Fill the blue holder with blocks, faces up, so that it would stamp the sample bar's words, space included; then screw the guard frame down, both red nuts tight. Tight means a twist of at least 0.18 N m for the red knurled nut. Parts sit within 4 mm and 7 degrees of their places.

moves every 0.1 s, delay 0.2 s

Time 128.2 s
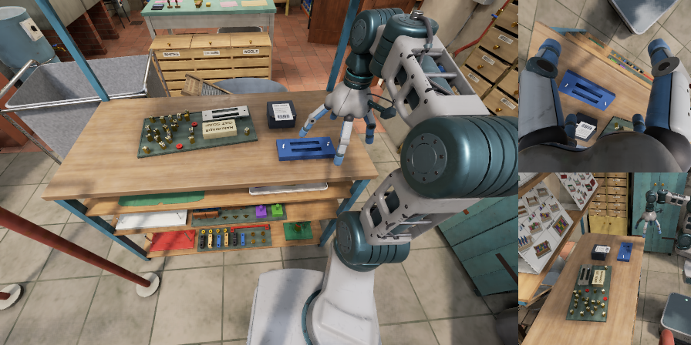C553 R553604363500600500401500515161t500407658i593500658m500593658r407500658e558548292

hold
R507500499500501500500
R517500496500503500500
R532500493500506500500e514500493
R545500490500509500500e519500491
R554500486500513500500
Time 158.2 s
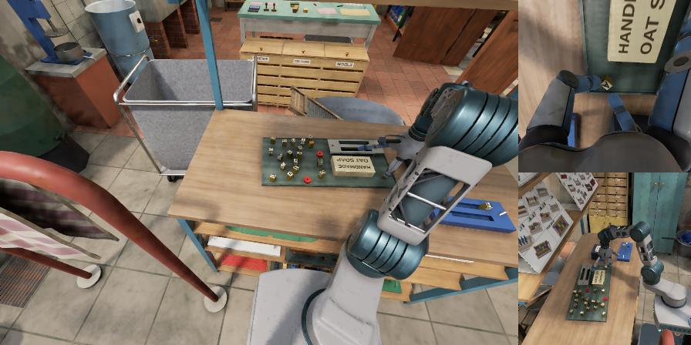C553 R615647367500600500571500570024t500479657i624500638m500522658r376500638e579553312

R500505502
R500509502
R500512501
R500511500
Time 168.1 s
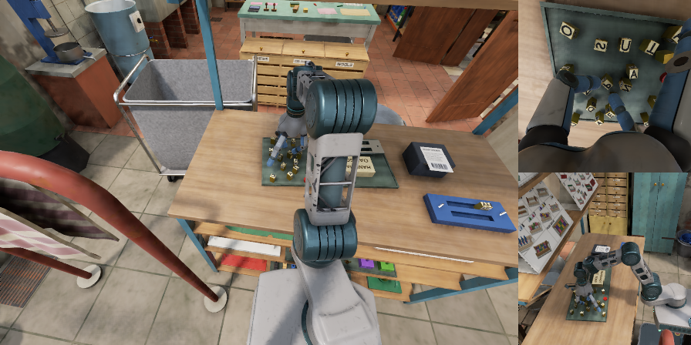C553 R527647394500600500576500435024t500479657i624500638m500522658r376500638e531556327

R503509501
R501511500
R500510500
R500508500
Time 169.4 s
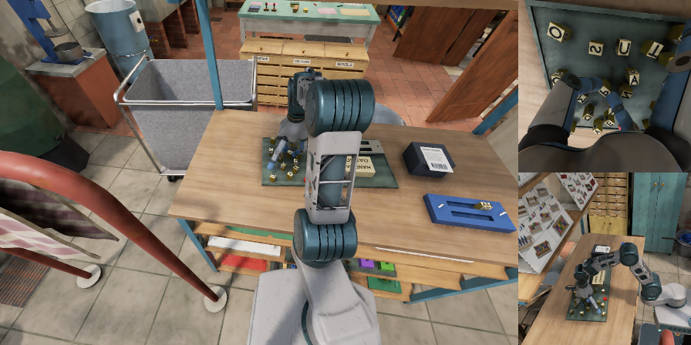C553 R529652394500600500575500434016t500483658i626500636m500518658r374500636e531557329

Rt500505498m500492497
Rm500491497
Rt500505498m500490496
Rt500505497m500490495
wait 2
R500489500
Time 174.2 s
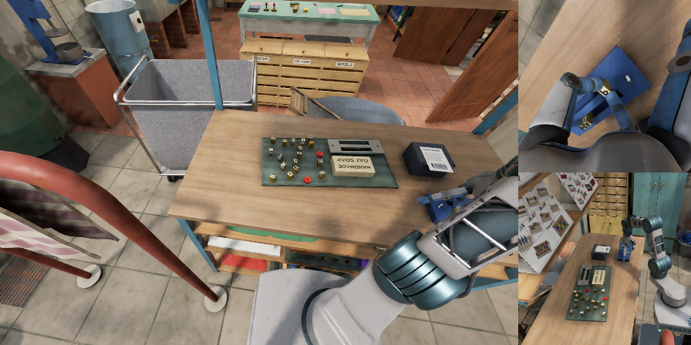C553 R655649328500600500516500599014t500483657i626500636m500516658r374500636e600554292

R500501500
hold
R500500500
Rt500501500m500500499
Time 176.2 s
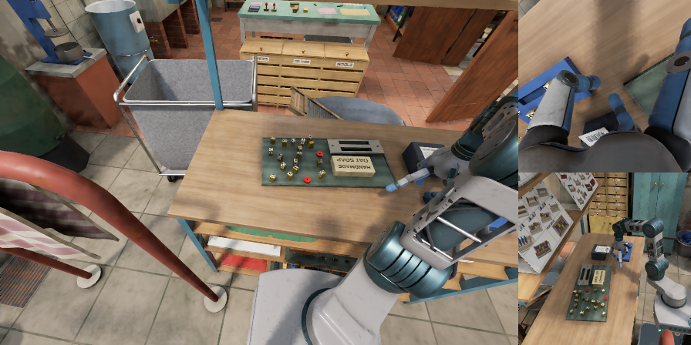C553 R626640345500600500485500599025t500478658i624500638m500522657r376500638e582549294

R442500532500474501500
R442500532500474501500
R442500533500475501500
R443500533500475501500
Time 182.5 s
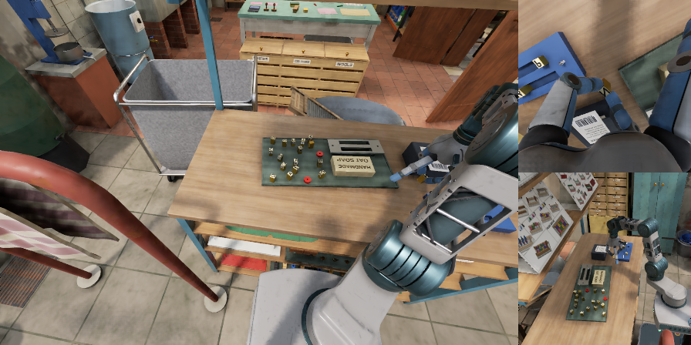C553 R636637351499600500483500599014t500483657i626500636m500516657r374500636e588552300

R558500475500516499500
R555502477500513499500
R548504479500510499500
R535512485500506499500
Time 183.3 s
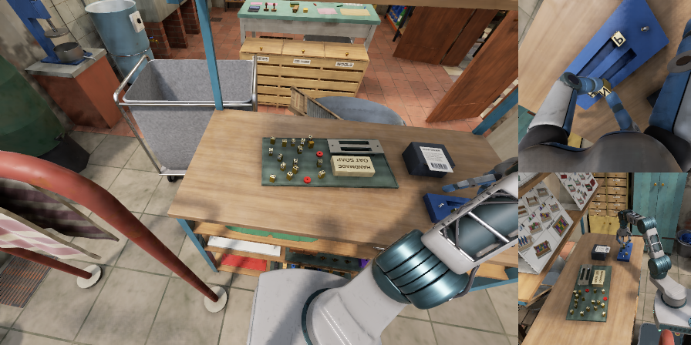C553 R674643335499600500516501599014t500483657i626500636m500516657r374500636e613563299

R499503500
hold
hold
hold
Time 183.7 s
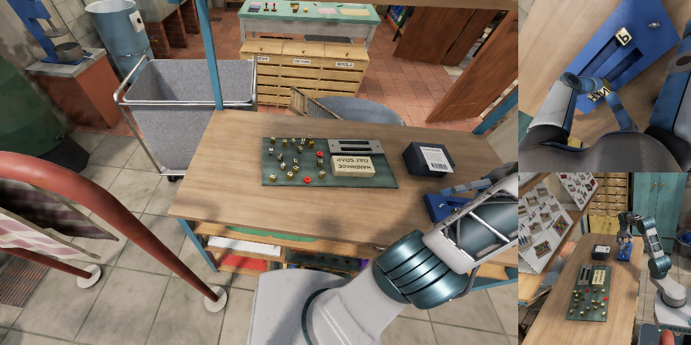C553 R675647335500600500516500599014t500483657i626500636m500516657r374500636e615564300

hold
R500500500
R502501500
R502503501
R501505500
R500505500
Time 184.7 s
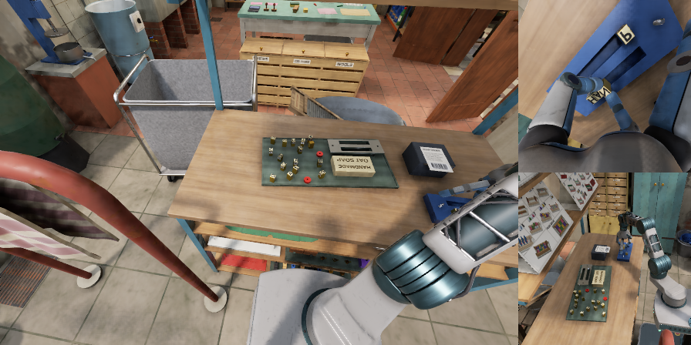C553 R676649335500600500516500599014t500483657i626500636m500516657r374500636e616565300

R500503500
hold
R500500500500499500500
hold
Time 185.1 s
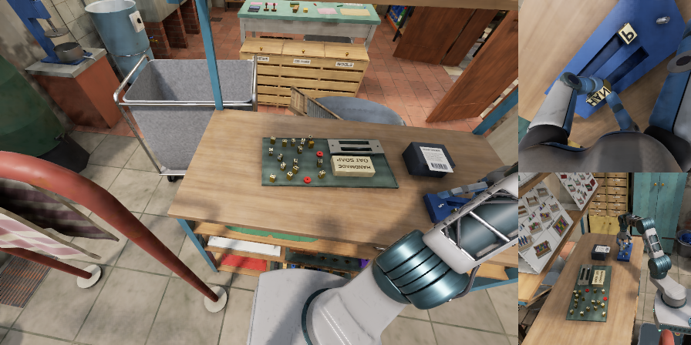C553 R676651335500600500516500599014t500483657i626500636m500516657r374500636e616565300

hold
Rt500501500m500500501
R500499500t500501500m500500501
R500494500t500499500m500501500
R500488500t500497500m500503499
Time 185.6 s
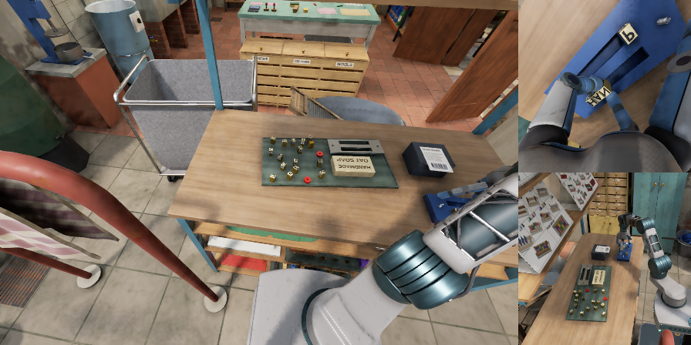C553 R676651335500600500515500599015t500483658i626500636m500517658r374500636e616565300

R500481500t500496500
R498477500m500503499
R493481501500499500500i499500501r501500501
R483488503500498500500i498500502m500502500
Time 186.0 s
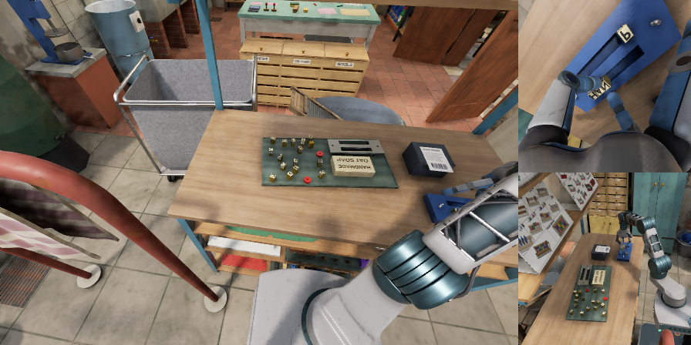C553 R676645335500600500515500599021t500479658i626500636m500519658r374500636e615564300

R467495506500495500500r502500502
R453498509500493501500
R443499511500491501500
R439500511500489500500
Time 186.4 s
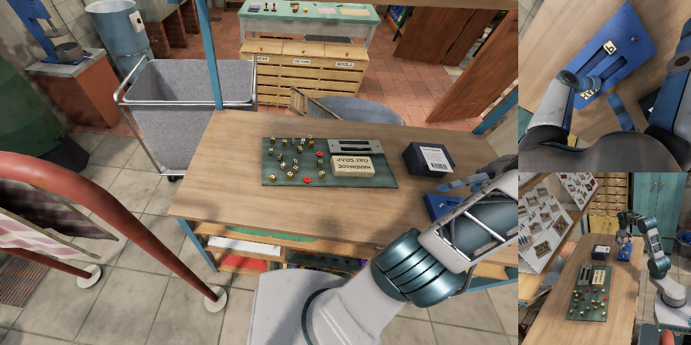C553 R666641337501600500510500600024t500478658i625500637m500521657r375500637e608559299

R437500511500487500500e462485490
R437499511499486501500
R438499511499486501500
R437500512500485501500
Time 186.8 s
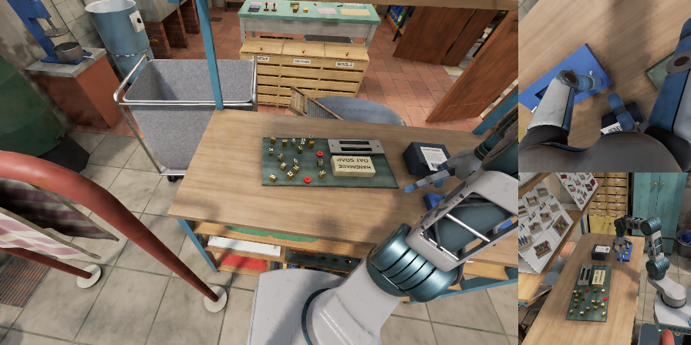C553 R640640341501600501493500600024t500478658i624500638m500522657r376500638e592551295

R437500512500484501500
R437500511499484501500
R437500512499484501500
R437500512500483501500
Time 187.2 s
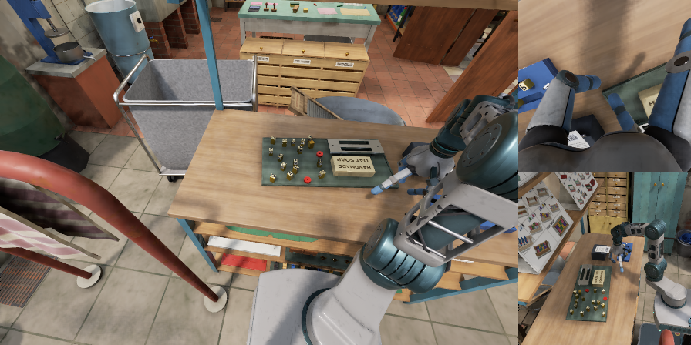C553 R613640346501600501470500595024t500478658i624500638m500522657r376500638e577548291

R438499511500483501500
R438499511500483501500
R437500512499484501500
R437500512499484501500
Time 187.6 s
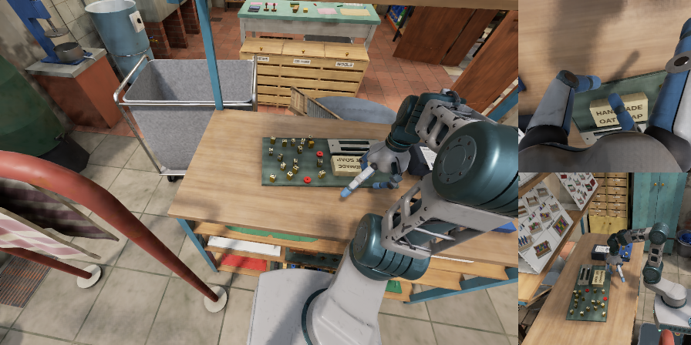C553 R586640351501600500448500585024t500478658i624500638m500522657r376500638e566548288

R437500511500484501500
R438500511500485501500
R438500512500485501500
R438500512500486501500
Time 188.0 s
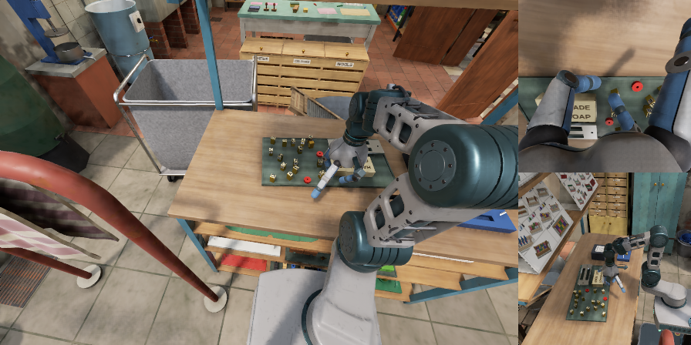C553 R559640356501600500429500570024t500478658i624500638m500522657r376500638e559548289

R438500511500488500500
R439500511500489500500
R444500510500490501500
R452501509501492501500
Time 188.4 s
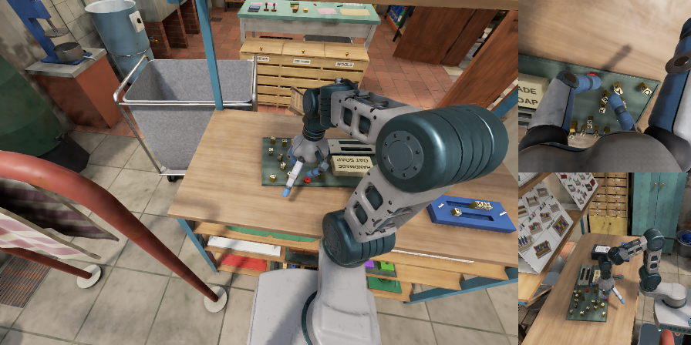C553 R532640361501600500417501555024t500478658i624500638m500522657r376500638e551548296

R464506507501495501500
R475511504500497501500
R488514502
R497514501
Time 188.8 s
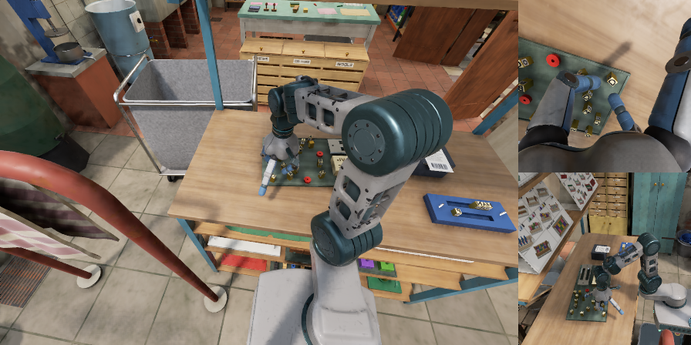C553 R514642365501600500412501547024t500478658i624500638m500522657r376500638e542548304

R501509500
hold
R500500500
hold
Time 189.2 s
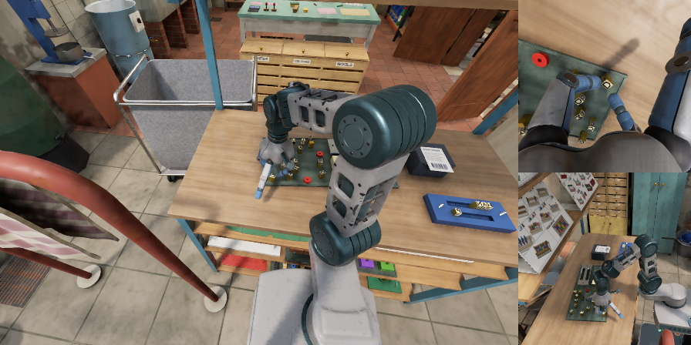C553 R511647365500600500411500546024t500478658i624500638m500522657r376500638e539549307

hold
R499502499
R497505498500501500500
R497509499
R499513500
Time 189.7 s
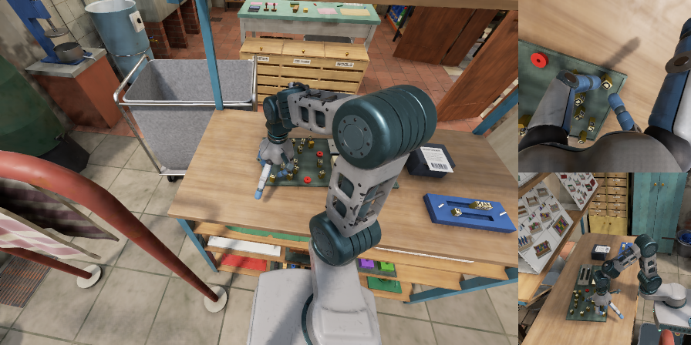C553 R511647365500600500411500546024t500478658i624500638m500522657r376500638e539549307

R501512500
R501508500
R500503500
R500501500
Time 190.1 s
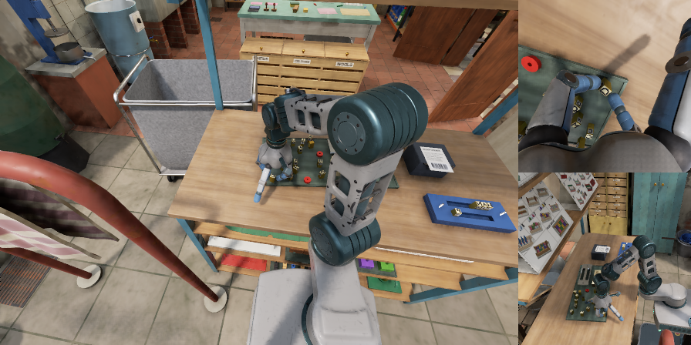C553 R511652364500600500412500547024t500478658i624500638m500522657r376500638e538549309

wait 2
Rt500506500i502500498m500494500r498500498
hold
Rr498500498
hold
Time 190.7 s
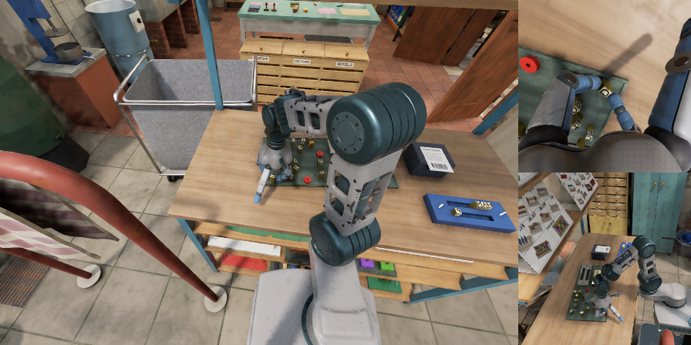C553 R511653365500600500412500547022t500480658i625500637m500521658r376500638e538549310

Rt500502499m500495499
Rt500503498m500494498
Rt500504498m500492498
Rt500505497m500492496
Rm500491496
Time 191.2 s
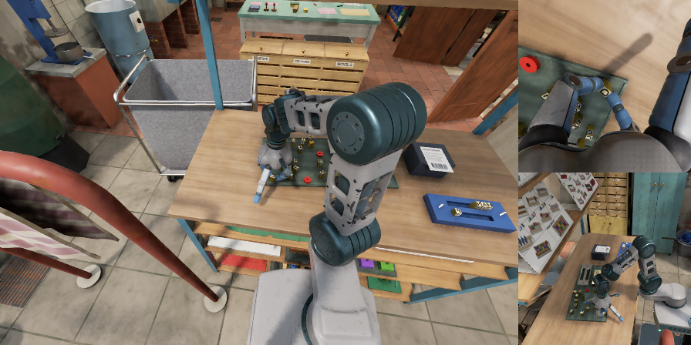C553 R511653365500600500412500547015t500483658i626500636m500517658r374500636e538549310

Rt500506497m500491494
hold
hold
R500489500
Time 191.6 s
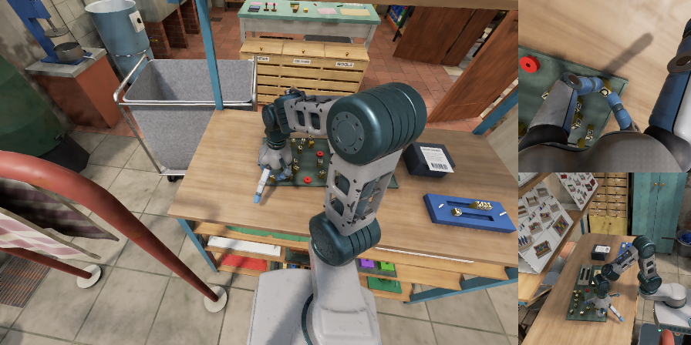C553 R511653365500600500412500547014t500483657i626500636m500516658r374500636e538549310

R500478500
R503467499500501500500
R507464498500503500500
R519471497500505500500
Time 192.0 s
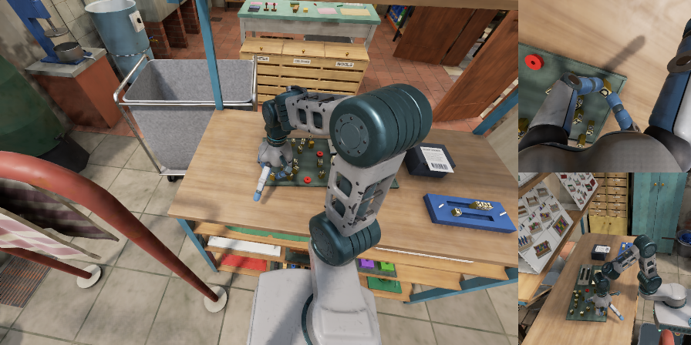C553 R511648365500600500412500547014t500484657i626500636m500516657r374500636e539549307

R533483494500506500500
R549494492500508500500
R559499490500510500500
R563500489499512499500
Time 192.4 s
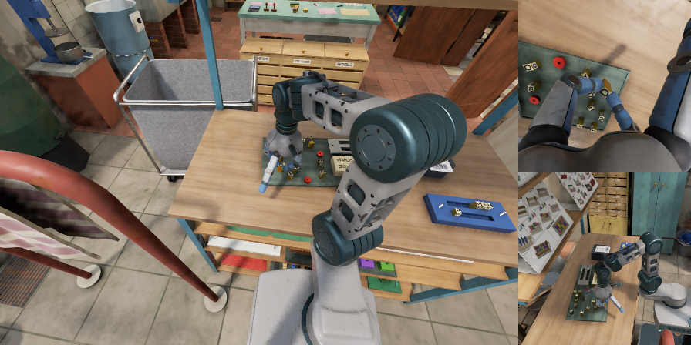C553 R519636363500600500415499552014t500484657i626500636m500516657r374500636e545548300

R563500488499513499500
R563500488500515500500
R563500488500516500500
R563500489499516499500
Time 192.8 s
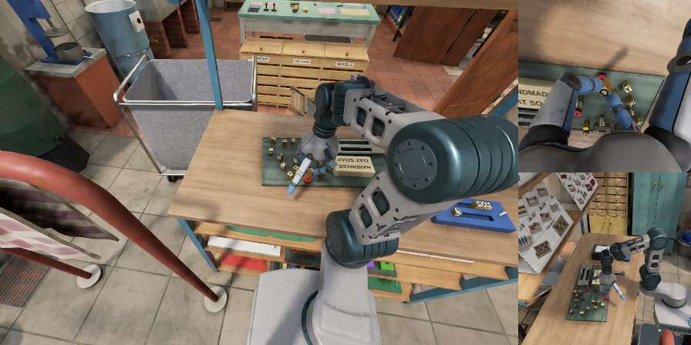C553 R545636358500600500425500566014t500484657i626500636m500516657r374500636e555548291

R563500489499516499500
R563500489500517499500
R563500488500517499500
R563500489500517499500
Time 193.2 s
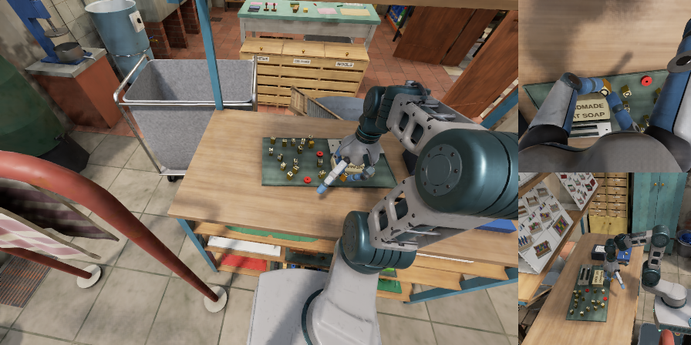C553 R572636353500600500442500582014t500484657i626500636m500516657r374500636e561548286

R563500489500517500500
R563500488500517500500
R563500488500517499500
R563500489500516499500
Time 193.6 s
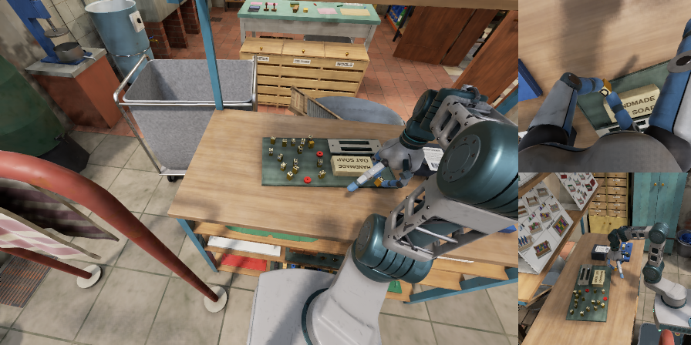C553 R599636349499600500465500594014t500484657i626500636m500516657r374500636e569548288

R563501489500515499500
R563501489500515499500
R563500489500514499500
R563500489500513499500
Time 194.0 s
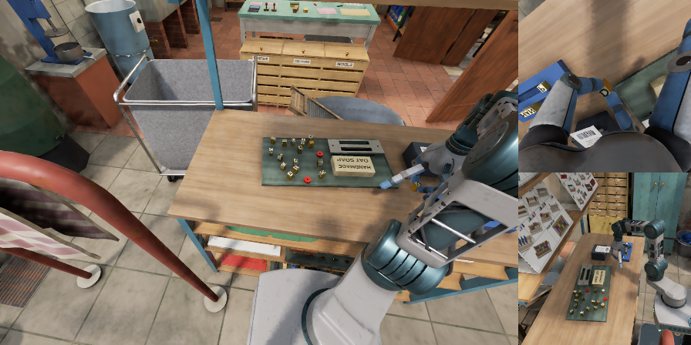C553 R626637343499600500488500599014t500484657i626500636m500516657r374500636e581549292

R562500489501511499500
R558501490501509499500
R551504492500507499500
R537512495500505499500
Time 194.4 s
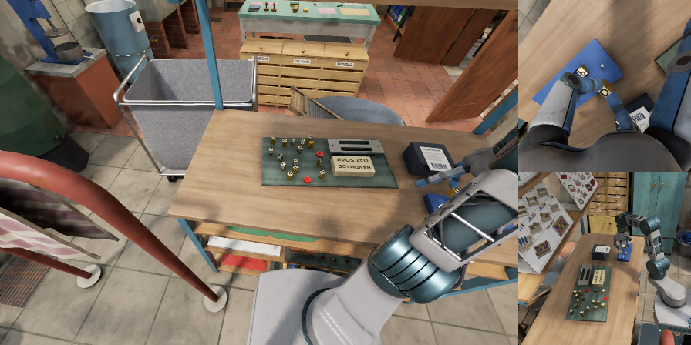C553 R653637338499600500508500600014t500484657i626500636m500516657r374500636e598554296

R523520497
R511521499
R504517501
R500509501
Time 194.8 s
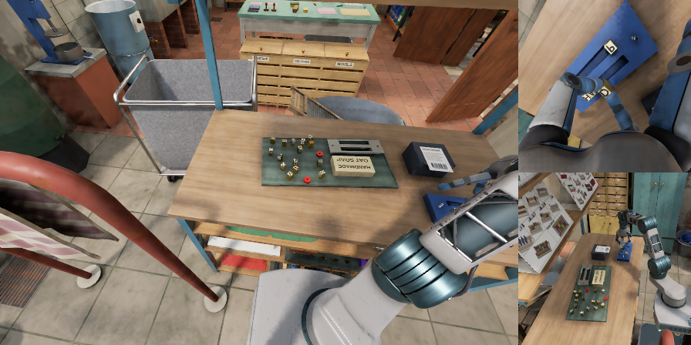C553 R670642335499600500515500599014t500484657i626500636m500516657r374500636e611561299

hold
hold
hold
hold
